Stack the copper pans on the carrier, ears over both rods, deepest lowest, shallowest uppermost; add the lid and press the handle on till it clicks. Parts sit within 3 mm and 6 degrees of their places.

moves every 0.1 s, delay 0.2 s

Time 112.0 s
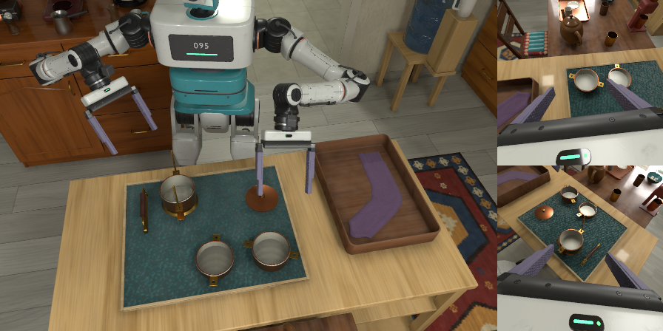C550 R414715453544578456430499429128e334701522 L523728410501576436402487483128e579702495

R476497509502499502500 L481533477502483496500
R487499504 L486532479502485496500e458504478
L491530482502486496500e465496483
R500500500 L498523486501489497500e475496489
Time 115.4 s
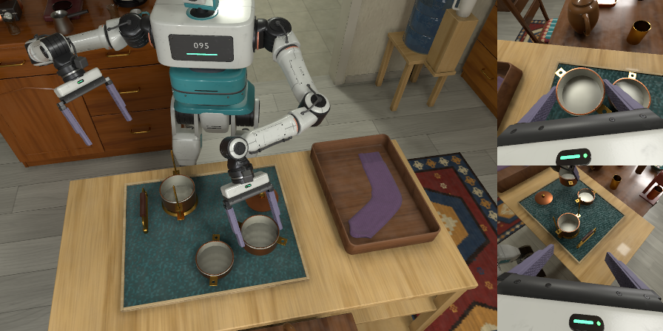C550 R397713459542582461431500427128e328696536 L508753393528578444411500455110e548707476

L461469524500516500500
L461469524500517500500
L460469524500517500500
L461470525500516500500
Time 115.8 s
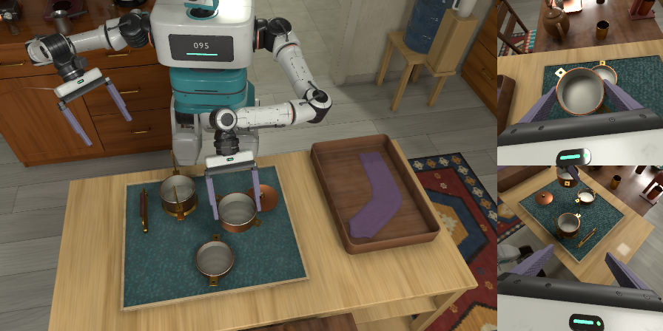C550 R397713459542582461431500427128e328696536 L491740404514578439403500478110e549702476

L461470525500516500500
L462470525501516500500
L462469525500516500500
L461470525500517501500
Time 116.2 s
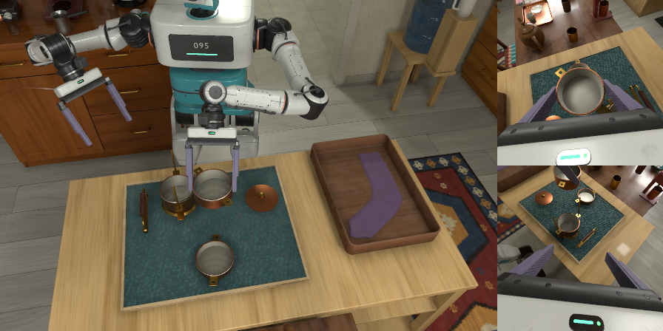C550 R397713459542582461431500427128e328696536 L474727415498578437400500503110e545697473

L460476526500517501500
L459483527500517500500
L460497527500516500500
L465510524500515500500
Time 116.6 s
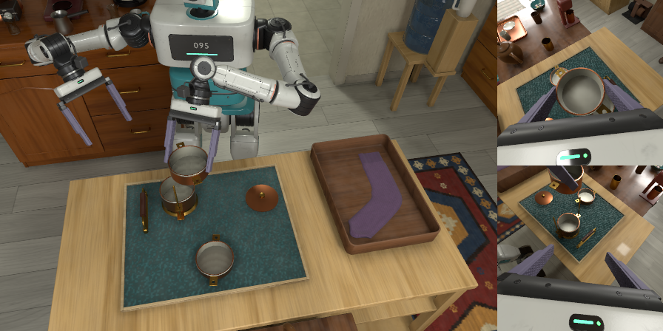C550 R397713459542582461431500427128e328696536 L455714427480578441405500531110e538691471

L478518516500511500500
L490516507500507501500
L496509502500504501500
hold
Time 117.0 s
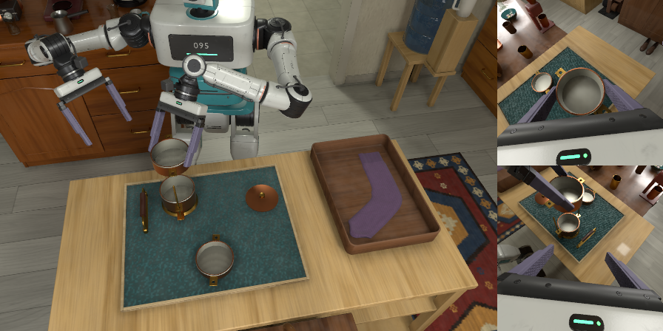C550 R397713459542582461431500427128e328696536 L442718436470578445413500549110e532693471

hold
L501500500
L501501500
L500510500
L500519501
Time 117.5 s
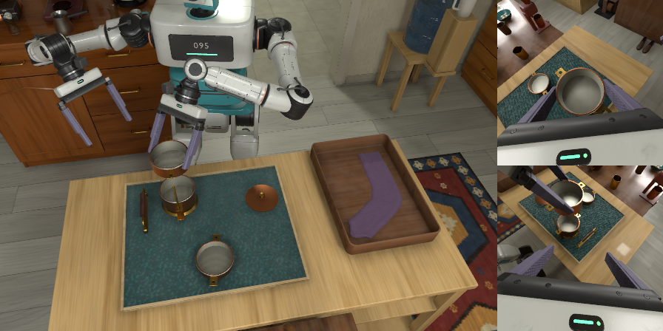C550 R397713459542582461431500427128e328696536 L441719436468578446414500551110e533695471

L500523501
L500521500
L500516500
L500512501
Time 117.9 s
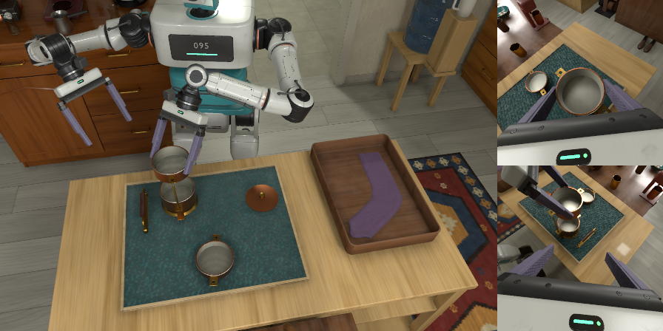C550 R397713459542582461431500427128e328696536 L442726436468578446414500551110e534699471

L500512501
L500515500
L500523500
L500528500
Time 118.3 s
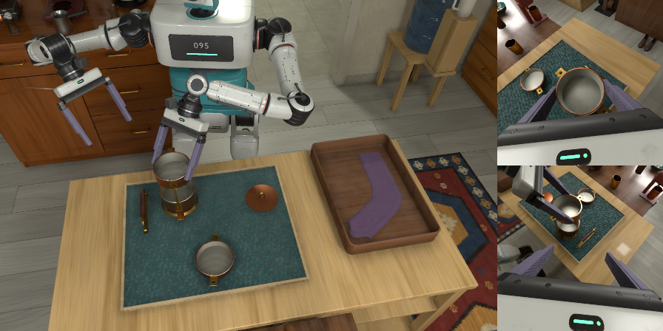C550 R397713459542582461431500427128e328696536 L442733436468578446414500551110e535702472

L501528500
L500523500
L500516501
L500509500
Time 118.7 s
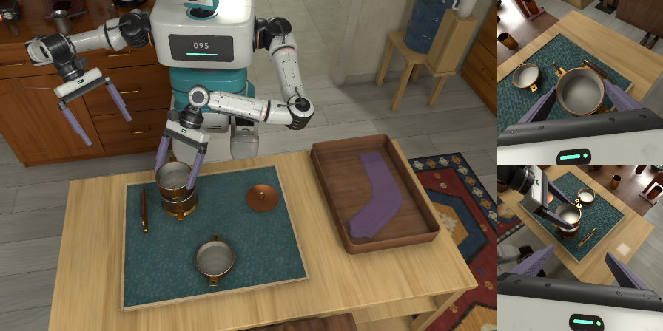C550 R397713459542582461431500427128e328696536 L442744436468578446414500551110e537708474

L500504500
hold
hold
L500501500500500500512
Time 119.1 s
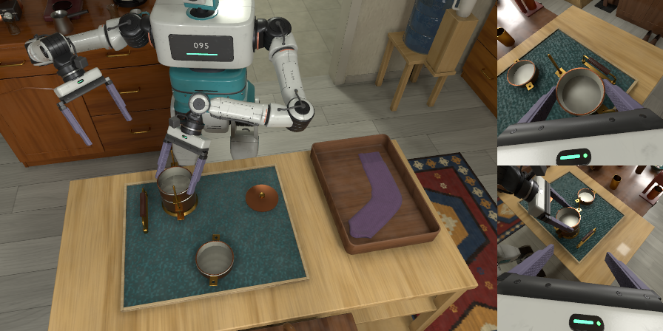C550 R397713459542582461431500427128e328696536 L442749436468578446414500551110e537711475

hold
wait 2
L500500500
hold
L502494502500500500506
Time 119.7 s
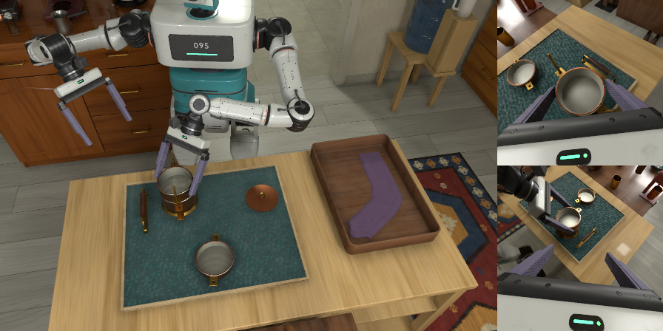C550 R397713459542582461431500427128e328696536 L442750436468578446414500551122e537711475

L504485506
L506477509
L507472510
L508468505e504480496
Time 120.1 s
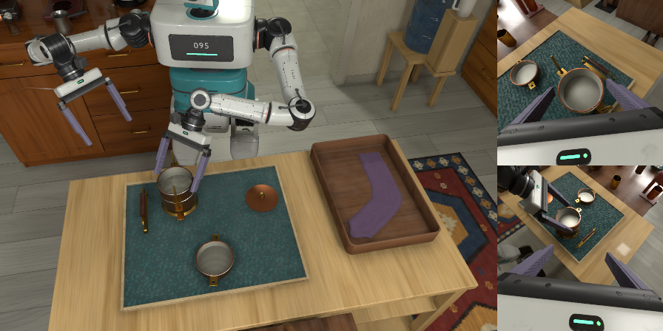C550 R397713459542582461431500427128e328696536 L442747438468578446414500551128e538710474

L509463497
L512462487
L517464476500501500500
L522474467
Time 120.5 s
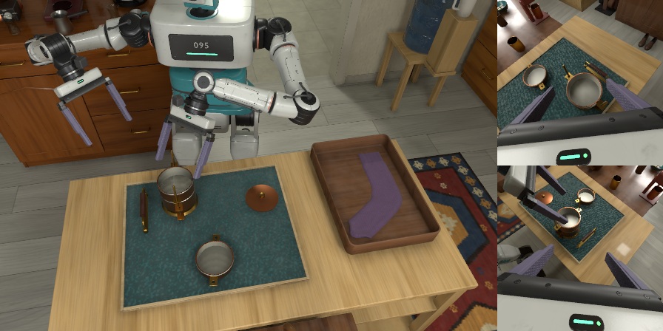C550 R397713459542582461431500427128e328696536 L446730439468578446414500551128e540702473

L526489461
L529500457
L530505456
L530506456500501500500
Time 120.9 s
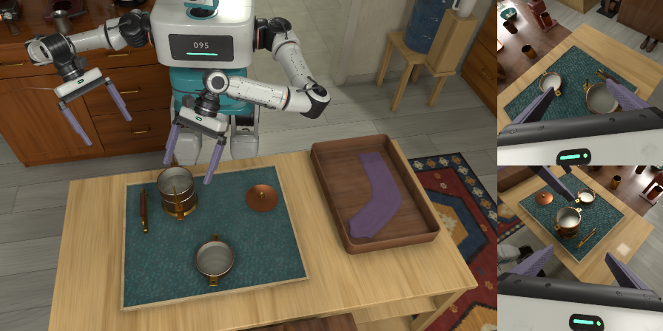C550 R397713459542582461431500427128e328696536 L457722424467578446414500552128e546696474

L529508457
L527514460
L525524464499500500500
L520535470
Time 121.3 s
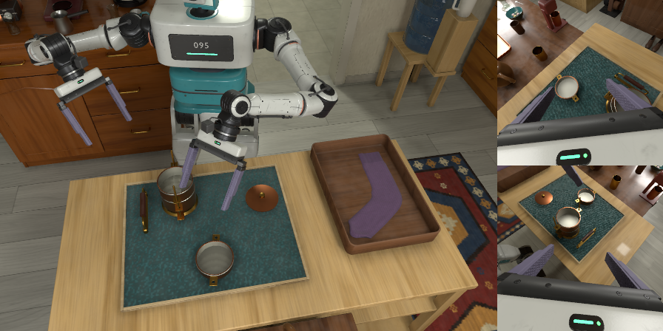C550 R397713459542582461431500427128e328696536 L469725404466578447415499553128e552697476

L514544479
L508548485
L505546487499500500500
L501538489
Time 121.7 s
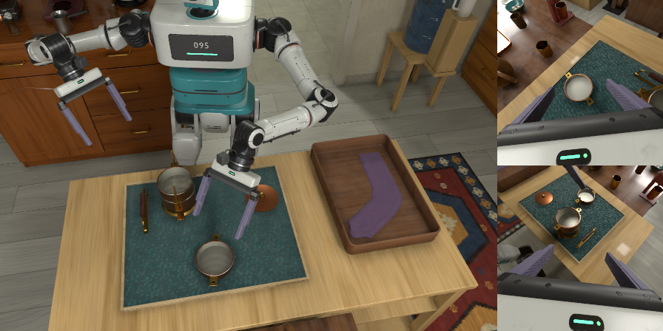C550 R397713459542582461431500427128e328696536 L477739393466578447415499553128e554704478

L498527492
L497515495
hold
hold
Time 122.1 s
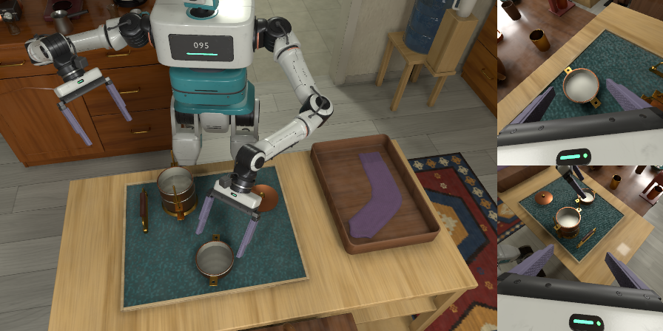C550 R397713459542582461431500427128e328696536 L478756388466578447415500553128e552711479

hold
hold
L497510495
L494520490
L493524489
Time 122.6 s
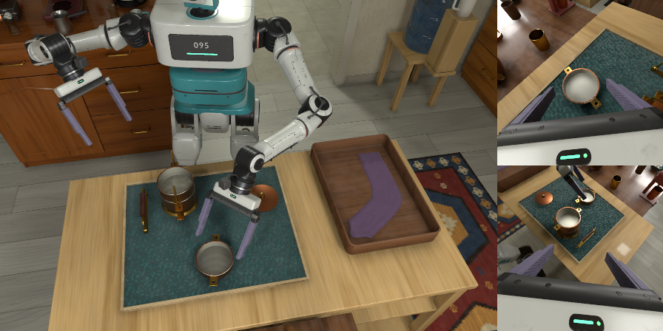C550 R397713459542582461431500427128e328696536 L477757388466578447415500553128e551711479

L493521490
L495517492
L497513494500500499460
L498507497500500500460
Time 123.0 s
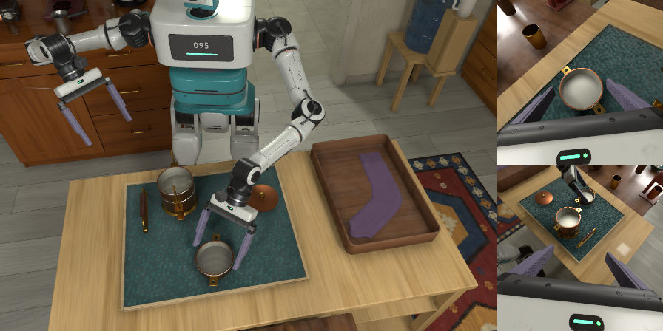C550 R397713459542582461431500427128e328696536 L474766384466578447415500553128e545714478

L499503499500500500460
L500501499500500500460
L500501499500500500490
L500501500500500500490
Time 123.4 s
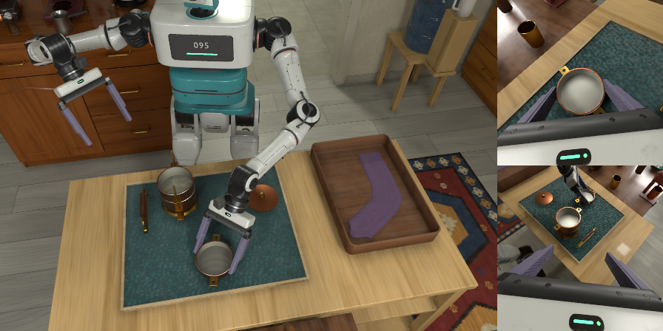C550 R397713459542582461431500427128e328696536 L473770382466578447415500553112e542715477

L500501500500500500490
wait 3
L500489500
L499477501
L498464502
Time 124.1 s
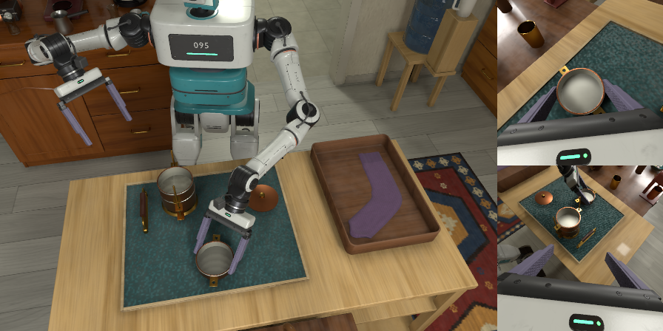C550 R397713459542582461431500427128e328696536 L473770382466578447415500553110e542715477

L498458503499499500500
L498451505500497500500
L496447507500497500500
L492446512500497500500
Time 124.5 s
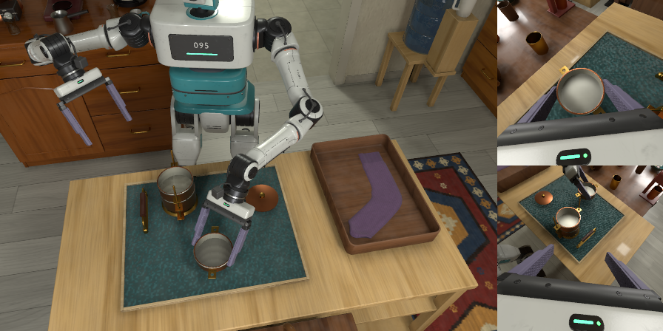C550 R397713459542582461431500427128e328696536 L473756383467578446415500553110e544710476

L489450518500497500500
L484457527500497500500
L480465534500497500500
L476473540500498500500
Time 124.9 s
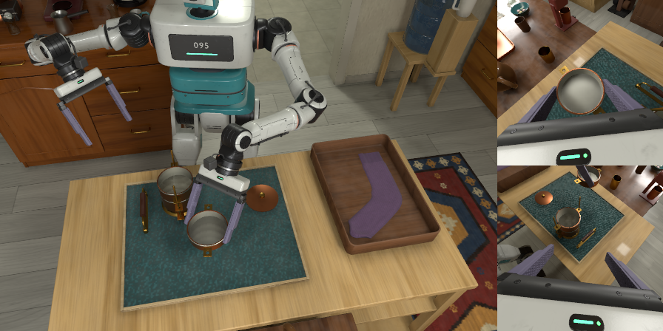C550 R397713459542582461431500427128e328696536 L470733388470578445413500548110e545700474

L474480544500498501500
L473484545501497501500
L473484545501497500500
L472485545
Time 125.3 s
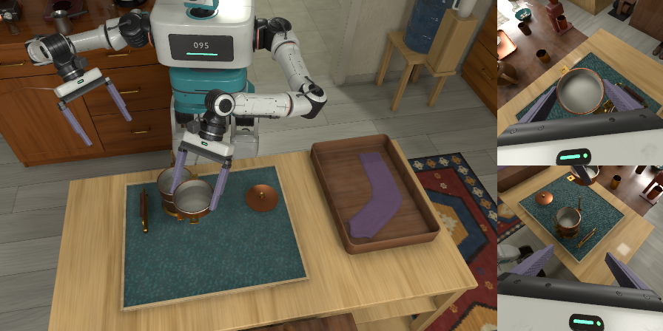C550 R397713459542582461431500427128e328696536 L462722403472577443411500545110e543695473

L473488545500498500500
L475501543500497500500
L478513537501497500500
L486519524
